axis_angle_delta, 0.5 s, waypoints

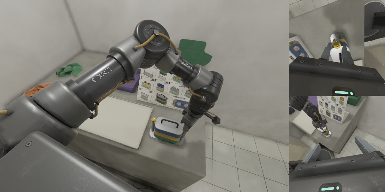R 433 -313 426, 45 55 -71, 77 -63 0, 110. L 499 -29 153, 0 0 -100, -93 37 0, 34. Base. Camera 123 34 709, 62 29 -73, 43 -90 0

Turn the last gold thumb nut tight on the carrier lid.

right position: 0.0 0.0 0.0
left position: 0.0 0.1 7.5; rotation: 0.85 0.06 0.52 0.1
base: 0.0 0.0 0.0
